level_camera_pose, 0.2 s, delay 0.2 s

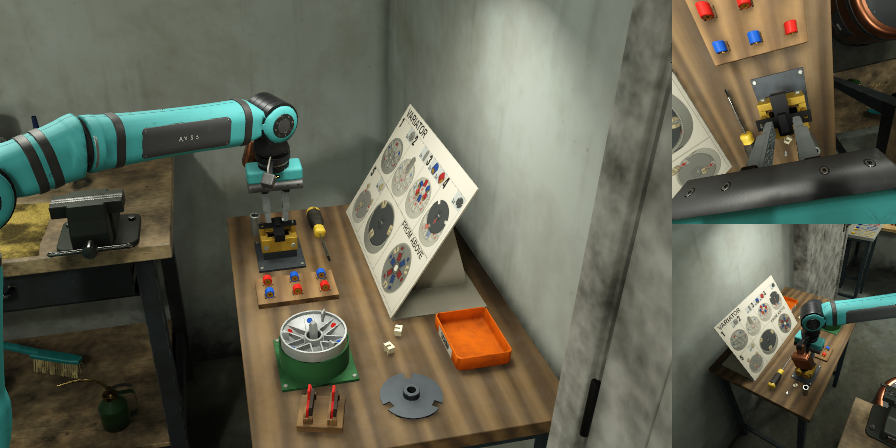R -139 724 1264, -1 100 6, -98 0 -19, 26. Camera 826, -1 51 86, 100 2 0
R465681566499600506402500481026

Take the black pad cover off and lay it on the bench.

R465683566499600506402500481026
